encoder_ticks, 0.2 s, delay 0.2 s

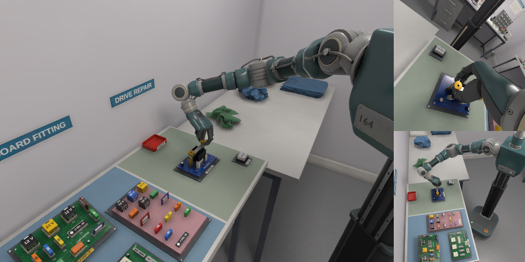R joints 6 65 -13 64 90 -105 -145, 308 -513 103, 0 1 -100, -59 80 0, 17, tips 15 31 124, 24 63 126, 6 64 125, -10 43 56, -22 42 51. Torso joints 889. Base. Camera 542 304 681, -21 -82 -53, -97 24 1
2118,2784,1903,2781,3076,855,396,17,15,31,124,24,63,126,6,64,125,-10,43,56,-22,42,51,889,0,0,2048

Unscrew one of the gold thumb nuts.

2112,2784,1910,2780,3081,863,418,3,15,38,122,23,58,125,6,61,124,-11,42,56,-22,42,51,889,0,0,2048
